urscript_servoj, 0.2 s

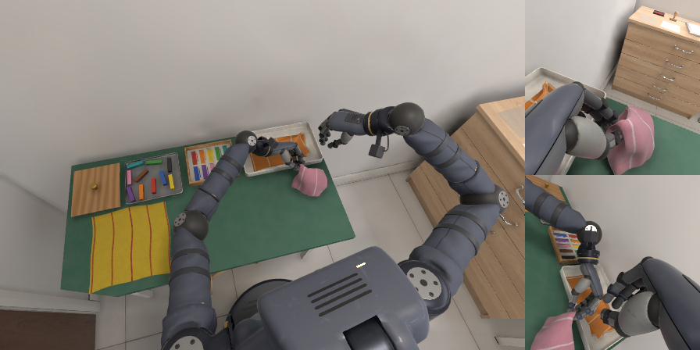R joints 76 67 -48 117 -86 72 -172, 488 -221 284, 11 13 -98, 73 66 17, 6, tips 15 36 124, 21 57 125, 4 57 126, -13 58 121, -28 60 109. L joints 65 0 -63 54 103 -63 -3, 530 -180 91, -61 -41 -67, -56 83 0, 0, tips 15 -42 123, 21 -56 125, 4 -57 125, -13 -52 122, -28 -54 110. Torso joints 590. Base. Camera 110 106 924, 45 -16 -88, -28 -96 3
servoj([1.3258, 1.1730, -0.8372, 2.0453, -1.5026, 1.2483, -3.0037]) # right
rq_move(239) # right
set_thumb([0.015, 0.036, 0.124]) # right
set_index([0.021, 0.057, 0.125]) # right
set_middle([0.004, 0.057, 0.126]) # right
set_ring([-0.013, 0.058, 0.121]) # right
set_little([-0.028, 0.060, 0.109]) # right
servoj([1.1312, -0.0050, -1.0956, 0.9379, 1.8025, -1.1053, -0.0503]) # left
rq_move(255) # left
set_thumb([0.015, -0.042, 0.123]) # left
set_index([0.021, -0.056, 0.125]) # left
set_middle([0.004, -0.057, 0.125]) # left
set_ring([-0.013, -0.052, 0.122]) # left
set_little([-0.028, -0.054, 0.110]) # left
set_torso([0.590])
set_base([0.000, 0.000, 0.0000])

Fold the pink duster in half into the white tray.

servoj([1.3062, 1.2156, -0.8252, 2.0428, -1.4722, 1.2421, -2.9964]) # right
rq_move(222) # right
set_thumb([0.015, 0.032, 0.124]) # right
set_index([0.021, 0.061, 0.125]) # right
set_middle([0.004, 0.061, 0.126]) # right
set_ring([-0.013, 0.062, 0.121]) # right
set_little([-0.028, 0.064, 0.109]) # right
servoj([1.1371, 0.0312, -1.1087, 1.0096, 1.7771, -1.0913, -0.0014]) # left
set_thumb([0.016, -0.043, 0.123]) # left
set_index([0.020, -0.054, 0.124]) # left
set_middle([0.004, -0.056, 0.125]) # left
set_base([0.000, 0.000, -0.0002])
